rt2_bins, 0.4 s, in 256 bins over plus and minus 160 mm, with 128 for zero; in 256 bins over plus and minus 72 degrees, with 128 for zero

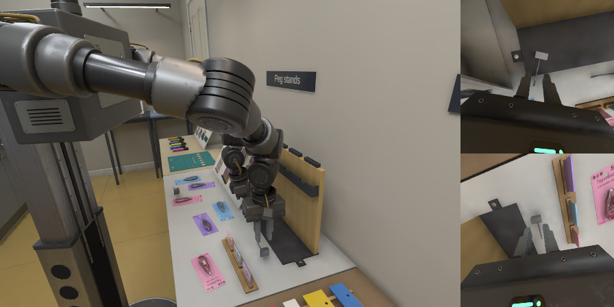R 529 -135 70, 0 0 -100, -98 -21 0, 24. L 509 60 43, 27 -3 -96, -12 -99 -1, 24. Base. Camera 448 -710 543, 0 94 -34, 100 -2 -5

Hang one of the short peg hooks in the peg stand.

0 128 128 128 128 128 128 200 132 127 111 128 128 128 199 128 128 128
